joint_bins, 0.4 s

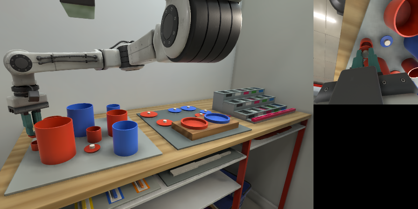R joints -1 83 -95 108 82 -87 71, 686 387 79, 0 0 -100, 62 -78 0, 16. Torso joints 450. Base. Camera 58 180 316, 90 -34 -26, -35 -94 2

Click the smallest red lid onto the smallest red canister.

128 126 126 128 125 129 128 0 128 128 128 128
